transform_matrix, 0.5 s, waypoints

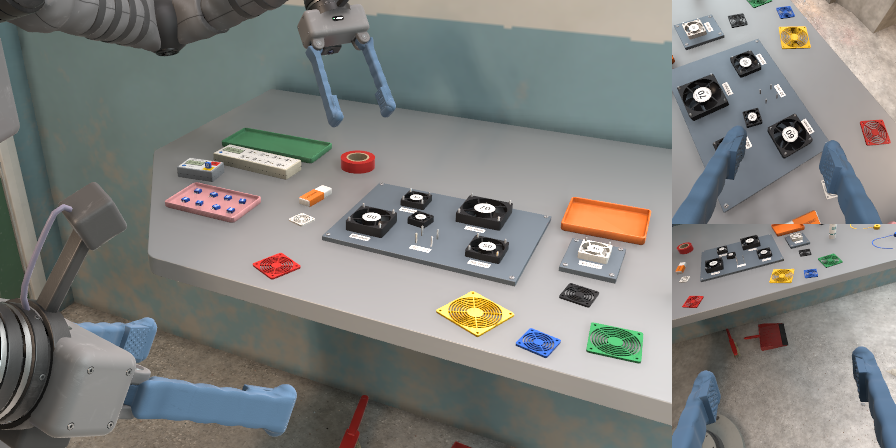R 546 -272 192, 31 75 -58, 93 -37 1, 124. L 519 380 168, 43 -51 -75, -78 -63 -2, 71. Camera 747 -659 537, -22 86 -47, 97 24 -1
right matrix: 0.210 0.928 0.309 0.546 0.542 -0.374 0.753 -0.272 0.814 0.009 -0.581 0.192; gripper: 0.124
left matrix: 0.463 -0.777 0.426 0.519 -0.588 -0.629 -0.508 0.380 0.662 -0.015 -0.749 0.168; gripper: 0.071

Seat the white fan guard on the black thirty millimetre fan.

right matrix: 0.210 0.927 0.310 0.546 0.541 -0.374 0.753 -0.272 0.815 0.009 -0.580 0.192
left matrix: 0.819 -0.409 0.401 0.612 -0.368 -0.912 -0.179 0.347 0.439 -0.001 -0.898 0.058; gripper: 0.044
